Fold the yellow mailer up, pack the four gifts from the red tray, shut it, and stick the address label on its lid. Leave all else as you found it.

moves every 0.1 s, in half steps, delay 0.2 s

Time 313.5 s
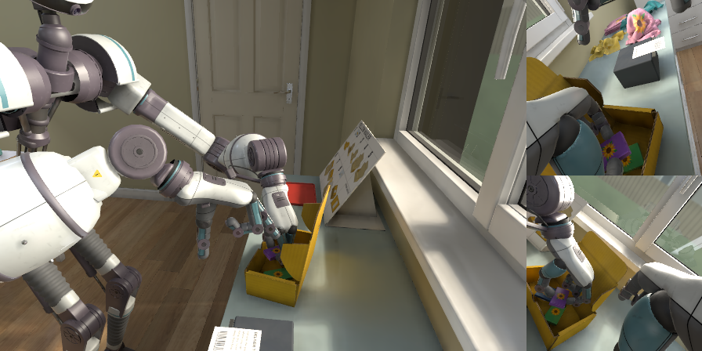C523 R490590374521598504596479519085t522486652i522629653m509554593e364577305 L509626407499600501460498591017t524468634i526418635m509444579e460602532

L502502504
hold
hold
L503514500
L503524500
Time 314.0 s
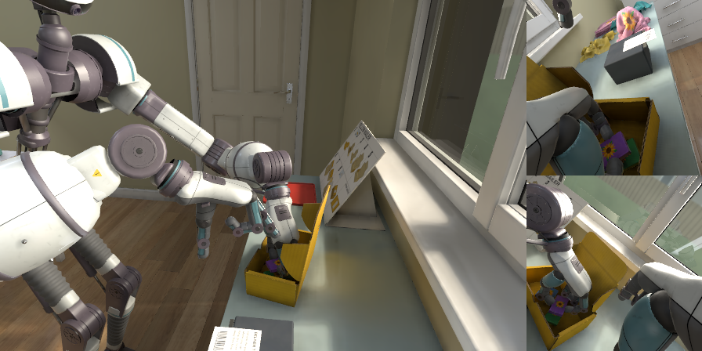C523 R490590374521598504596479519085t522486652i522629653m509554593e364577305 L510632406500600501465499594017t524468634i526418635m509444579e458604531

L501532498
L501526498t501490496i502510496
L500518500t500497499i500504499
L500506500t500501500i500500501
Li500499500
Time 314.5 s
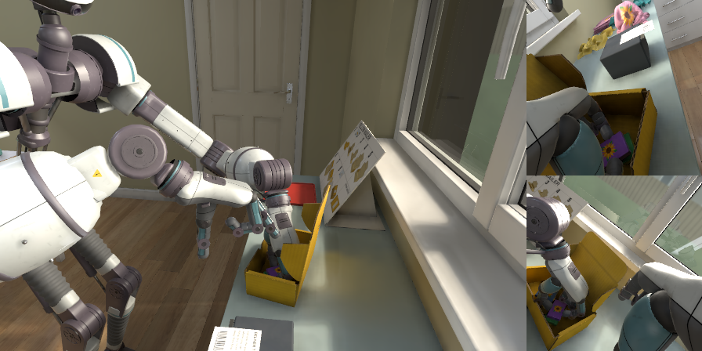C523 R490590374521598504596479519085t522486652i522629653m509554593e364577305 L511638406499600501465499593017t524468634i526418635m509444579e457605531

Lt500501500
Lt500501499i500499499
Lt500504500i499497499
Lt500508500i499492500m500501504
Lt500508502i499491500m500502508
Lt500503500i499495501m500502509
Lm500501509
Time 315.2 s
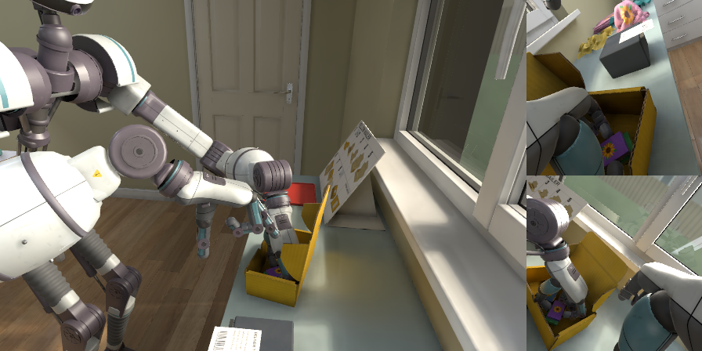C523 R490590374521598504596479519085t522486652i522629653m509554593e364577305 L511638406499600501465499593025t524473634i525412635m509444580e457606531

Lm500500506
hold
Lm500499502
hold
Lm500500501
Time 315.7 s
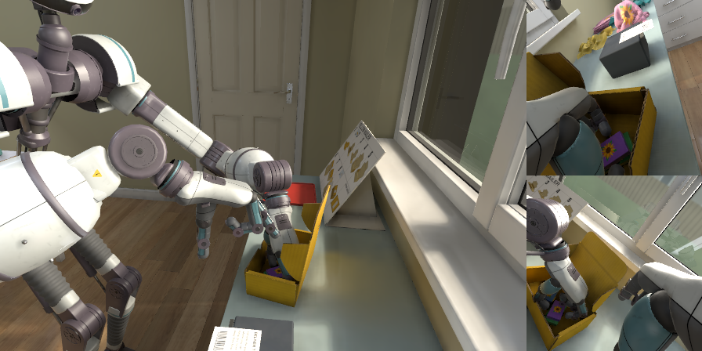C523 R490590374521598504596479519085t522486652i522629653m509554593e364577305 L511638406499600501464499593030t524477634i524407636m508446592e457606531

Rm500500501
Ri502500500m499501514
Ri505500500m498513538
Ri507501501m497548556
Rm498571545
Rm499562521
Rm500533503
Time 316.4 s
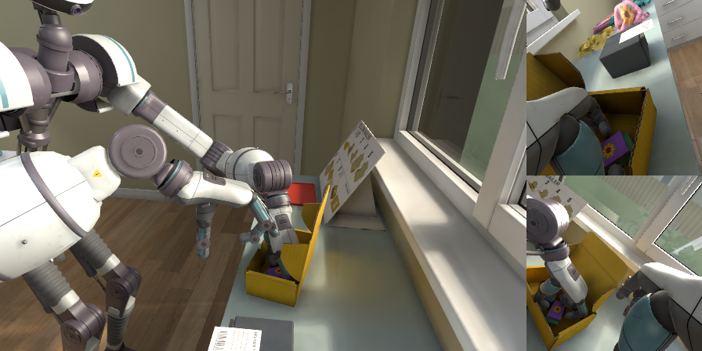C523 R490590374521598504596479519098t522486652i528629653m506581644e364577305 L511638406500600500464499593030t524477634i524407636m508446593e457606531

Rm500511499
hold
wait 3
Rt500508501i500492501m500496500 L500488500
Rt500512501i500488501m500492500 L502474501
Rt500514501i500487501m500489500 L500450503
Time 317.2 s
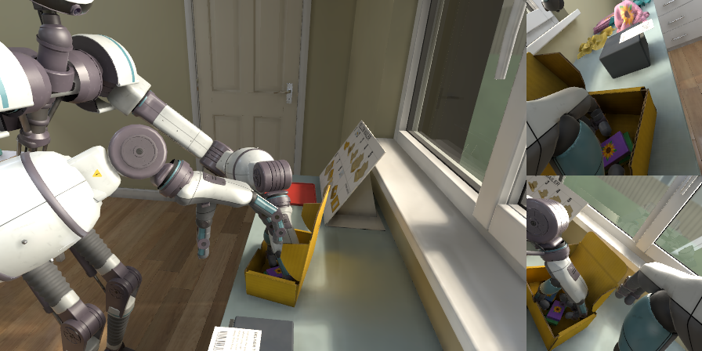C523 R490590374521598504596479519119t522486652i529630653m506630654e364577305 L511638406499600500464499593030t524477634i524407636m508446593e457606531

Rt500512500i500489500m500489500 L498436506
Rt500511500i500490500m500489500 L490436510
Rt499511500i501489500m500489500 L484452513
Rt500511500i501489500m500489500 L483462517
Rt500511500i500489500m500489500 L488466521
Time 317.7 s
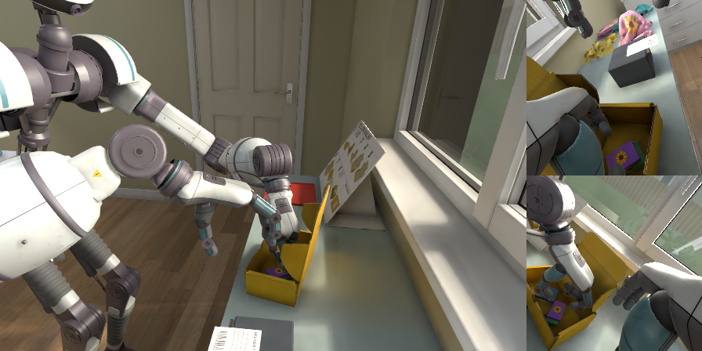C523 R490590374521598504596479519088t522505653i529611654m506615654e364577305 L510626407500600500464500593030t524477634i524407636m508446593e460602532

Rt500511500i500489500m500489500 L493474528
Rt500510500i500489500m500489500 L493480533
Rt500509500i500489500m500489500 L493484540e498488540
Rt500508500i500490500m500489500 L493484543
Rt500508500i500496500m500490500 L495488547
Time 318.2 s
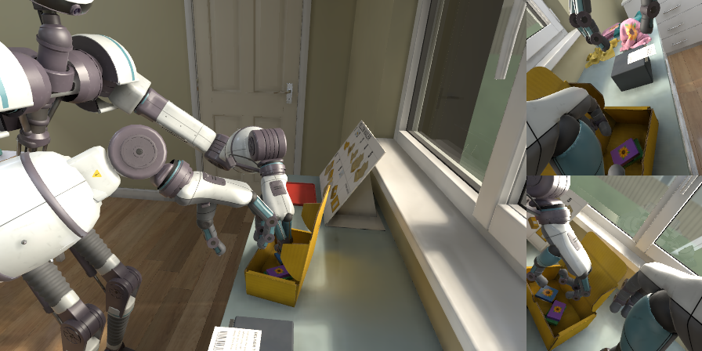C523 R490590374521598504596479519054t521521653i530594654m506598654e364577305 L507618413500600500464500593030t524477634i524407636m508446593e460600537

Rt500502500i500497500m500496500 L494492545
Rt500502500m500496500 L496494543
Rm500499500 L497496544
Rt500507499i500495499m500498500 L499500546
Rt500502500i500499500 L503498547
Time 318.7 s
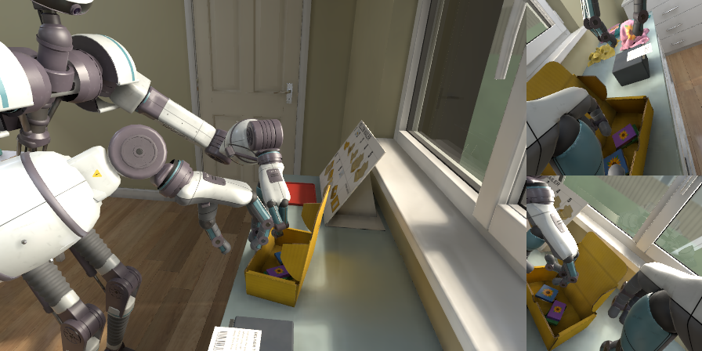C523 R490590374521598504596479519035t521529653i530585654m506586654e364577305 L505615424500600500464500593030t524477634i524407636m508446593e458598548

Rt500504500i500498500m500499500 L506498546
Rt500499501i500502501 L507498548500500500500
Rt500499500 L509500546
L513500547
L513500547499498502500
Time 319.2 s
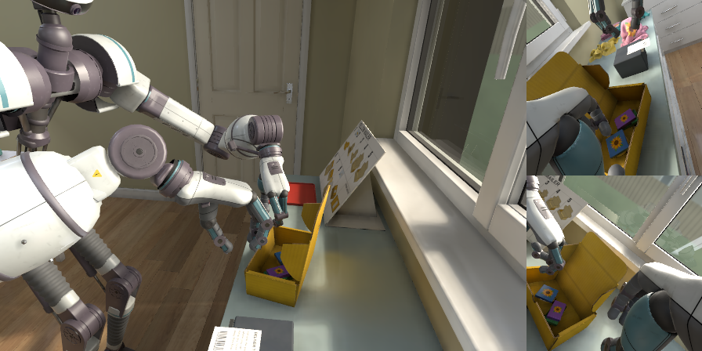C523 R490590374521598504596479519029t522534653i530583654m506584654e364577305 L506615436500600500464500593030t524477634i524407636m508446593e455597558

R503498503500502500500 L514498546497496503500
R515484520498508499500 L516498544492488509500
R531468538498516496500 L517498542484478516500
R543458551499520494500 L518500544481472520500
R548458552499522494500 L521500543479470519500
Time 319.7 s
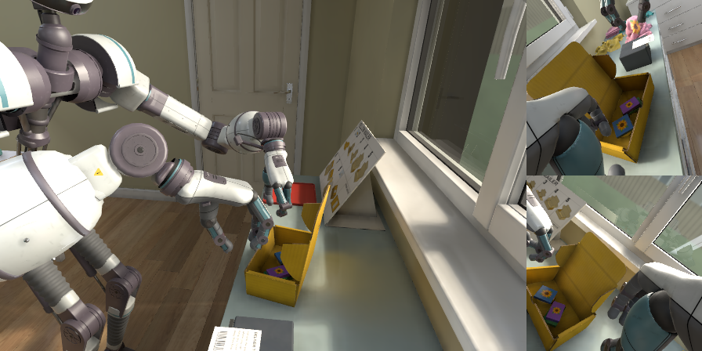C523 R491589375521598504596479517031t521532653i530584655m506584654e366578306 L509614447497600498461501592030t524477634i524407636m508446593e451595568

R547458549499522494500e594514544 L521496541479470519500
R548458545497522495500 L521494538479470519500
R551458545497522495500 L525488536479470519500
R554460547498522493500 L530488535479470519500
R556468549498522493500 L534488534479470519500
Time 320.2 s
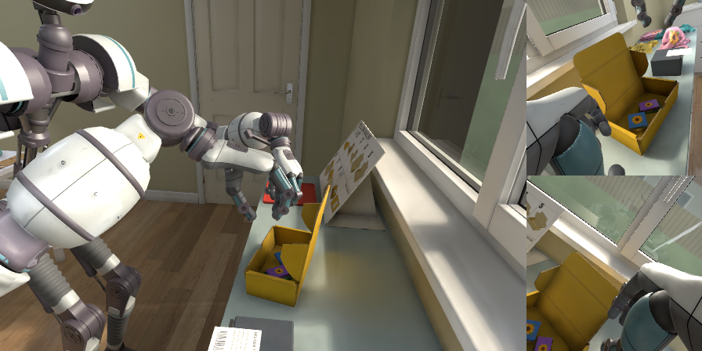C523 R503578387526597499597474499031t521532653i530584655m506584654e388583316 L513613457484596477438508578030t524477634i524407636m508446593e442598577

R556476549498522493500 L534492525481470520500
R555488550499522494500 L532494511479472519500
R553496552499522494500e572500564 L530500499479472519500
R554502555498520493500e569498564 L528504484479470519500
R551502555498520493500e563498565 L529506472481470520500
